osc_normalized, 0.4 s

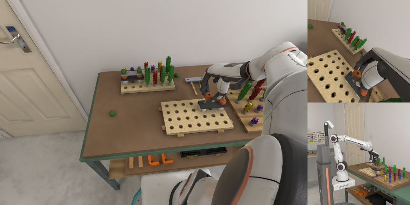R 440 -145 160, 5 2 -100, 94 35 6, 26, tips 21 40 176, 34 88 178, 9 87 177, -14 61 79, -31 60 72. Base. Camera 17 148 629, 65 -6 -76, -10 -100 0

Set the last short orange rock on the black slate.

[0.001, 0.000, -0.023, 0.000, 0.000, 0.000, 0.84, -0.006, -0.036, 0.012, 0.005, 0.012, 0.007, 0.002, 0.012, 0.006, 0.000, 0.000, 0.000, 0.000, 0.000, 0.000, 0.000, 0.000, 0.000]
